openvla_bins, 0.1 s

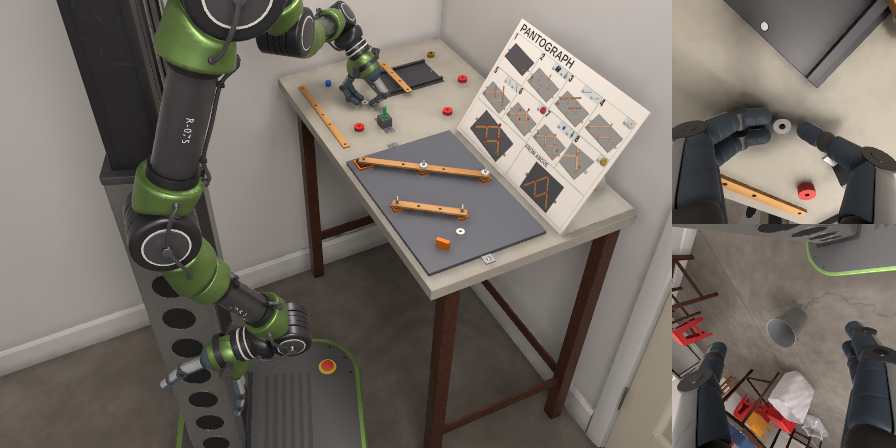R -251 322 1350, -48 73 49, 87 36 33, 126, tips 0 -75 146, 12 74 147, -12 74 147. L 78 -313 1884, 7 74 67, 85 30 -43, 24, tips 0 21 129, 12 -20 130, -12 -20 130. Base. Camera 1869, -4 -73 -69

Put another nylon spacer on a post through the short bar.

128 128 128 128 128 128 255 128 128 128 128 128 128 128 128 128 128 128 128 128 128 128 33 128 128 128 128 129 128 128 128 128 128 128 128
